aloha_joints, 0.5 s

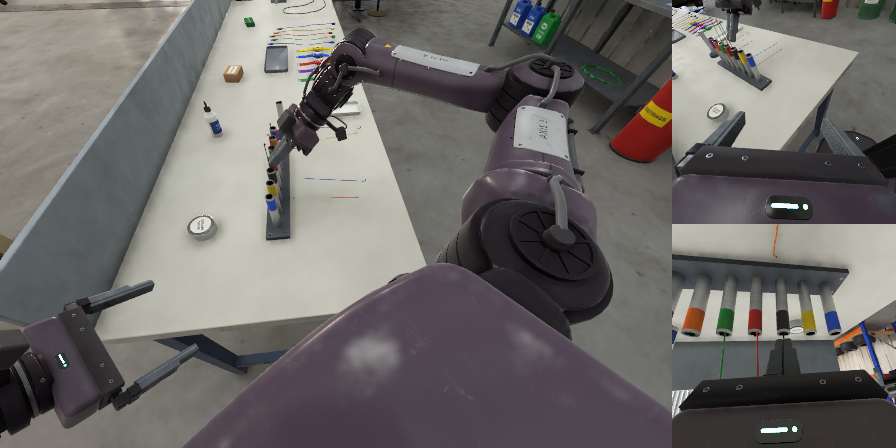R joints 94 76 -94 95 -54 30 57, 553 -293 148, 32 62 -71, -89 46 0, 1. L joints 24 58 -18 138 -65 8 -127, 358 44 168, 12 -82 -56, -97 1 -23, 110. Torso joints 708. Camera 107 -53 550, 42 -42 -80, -71 -71 0
[0.414, 1.013, -0.322, 2.409, -1.135, 0.134, -2.220, 1.00, 1.649, 1.320, -1.632, 1.658, -0.949, 0.518, 0.992, 0.01, 0.708]

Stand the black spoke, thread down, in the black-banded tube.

[0.414, 1.013, -0.322, 2.409, -1.134, 0.135, -2.220, 1.00, 1.649, 1.318, -1.632, 1.655, -0.950, 0.518, 0.992, 0.14, 0.708]
